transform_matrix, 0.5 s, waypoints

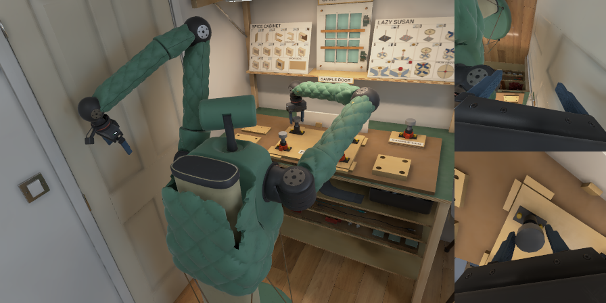R 854 60 120, 0 0 -100, 67 -74 0, 60. L -119 427 426, 32 12 -94, 6 99 15, 110. Base. Camera -765 -585 991, 69 51 -51, 52 -84 -14
right matrix: 0.740 0.673 0.004 0.854 0.673 -0.740 0.004 0.060 0.006 -0.001 -1.000 0.120; gripper: 0.060
left matrix: -0.944 0.060 0.325 -0.119 0.104 0.988 0.118 0.427 -0.313 0.145 -0.938 0.426; gripper: 0.110
base: 0.000 0.000 0.000

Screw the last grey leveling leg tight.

right matrix: -0.273 0.962 0.002 0.855 0.962 0.273 0.001 0.061 0.000 0.003 -1.000 0.119
left matrix: -0.944 0.060 0.324 -0.119 0.104 0.987 0.118 0.427 -0.313 0.146 -0.938 0.426
